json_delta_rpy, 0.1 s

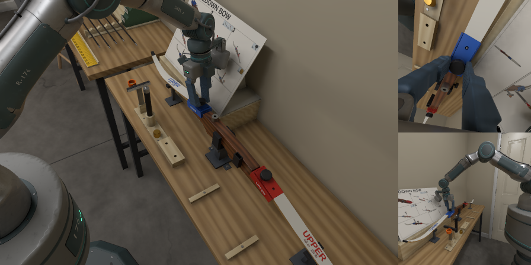R 592 331 168, 7 -19 -98, 87 49 -4, 30. Base. Camera 389 -381 843, 17 63 -76, 97 -23 3

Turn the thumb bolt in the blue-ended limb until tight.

{"arm": {"position": {"x": 0.3, "y": -3.1, "z": 0.6}, "rotation": {"roll": 1.2, "pitch": -2.4, "yaw": -12.5}, "grip": 0.01}}
